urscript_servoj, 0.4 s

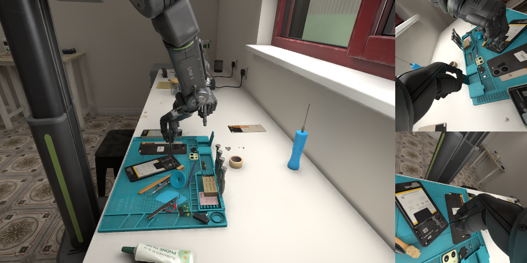R joints 52 51 -114 88 113 -37 -112, 280 -225 824, 3 -2 -100, -56 83 -3, 3, tips 12 32 104, 20 46 105, 5 47 105, -8 34 52, -18 34 47. L joints 59 -2 -121 53 114 -18 -45, 421 -120 842, -6 0 -100, -13 99 1, 0, tips 28 -65 79, 24 -89 104, 5 -33 54, -8 -32 49, -18 -31 46. Torso joints 923. Base. Camera 189 -866 1180, 24 86 -45, 96 -26 2
servoj([0.9014, 0.8838, -1.9927, 1.5333, 1.9734, -0.6491, -1.9477]) # right
rq_move(246) # right
set_thumb([0.012, 0.032, 0.104]) # right
set_index([0.020, 0.046, 0.105]) # right
set_middle([0.005, 0.047, 0.105]) # right
set_ring([-0.008, 0.034, 0.052]) # right
set_little([-0.018, 0.034, 0.047]) # right
servoj([1.0240, -0.0416, -2.1042, 0.9287, 1.9873, -0.3144, -0.7773]) # left
rq_move(255) # left
set_thumb([0.028, -0.065, 0.079]) # left
set_index([0.024, -0.089, 0.104]) # left
set_middle([0.005, -0.033, 0.054]) # left
set_ring([-0.008, -0.032, 0.049]) # left
set_little([-0.018, -0.031, 0.046]) # left
set_torso([0.923])
set_base([0.000, 0.000, 0.0000])

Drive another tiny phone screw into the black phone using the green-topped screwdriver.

servoj([0.8397, 0.9872, -2.0038, 1.6308, 2.0443, -0.2813, -1.6391]) # right
rq_move(255) # right
set_thumb([0.013, 0.036, 0.103]) # right
set_index([0.020, 0.045, 0.106]) # right
set_middle([0.005, 0.046, 0.105]) # right
set_ring([-0.008, 0.035, 0.052]) # right
servoj([1.0184, -0.0427, -2.0980, 0.9202, 1.9900, -0.3186, -0.7877]) # left
set_index([0.024, -0.092, 0.102]) # left
set_torso([0.924])
set_base([0.000, 0.000, 0.0006])
